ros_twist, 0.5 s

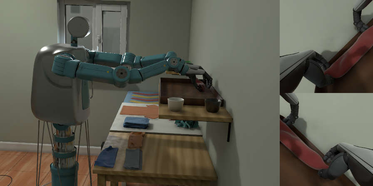R 797 -126 372, 45 3 -89, 89 5 45, 33, tips 15 23 124, 21 70 125, 4 70 125. L 799 79 371, 45 -4 -89, -89 8 -45, 31, tips 15 -24 124, 21 -70 125, 4 -70 125. Base. Camera 523 -1958 710, -4 98 -21, 100 5 4

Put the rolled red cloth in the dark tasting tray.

right_twist: {linear: {x: -0.024, y: -0.001, z: 0.023}, angular: {x: 0.00, y: -0.04, z: 0.00}}
right_gripper: {position: 0.035}
right_thumb: {thumb_x: 0.000, thumb_y: 0.002, thumb_z: 0.001}
right_index: {index_x: 0.000, index_y: 0.000, index_z: 0.000}
right_middle: {middle_x: 0.000, middle_y: 0.000, middle_z: 0.000}
left_twist: {linear: {x: -0.023, y: 0.001, z: 0.024}, angular: {x: -0.01, y: -0.04, z: 0.00}}
left_gripper: {position: 0.035}
left_thumb: {thumb_x: -0.002, thumb_y: 0.001, thumb_z: 0.001}
left_index: {index_x: 0.000, index_y: 0.000, index_z: 0.000}
left_middle: {middle_x: 0.000, middle_y: 0.000, middle_z: 0.000}
cmd_vel: {linear: {x: 0.000, y: 0.000}, angular: {z: 0.000}}
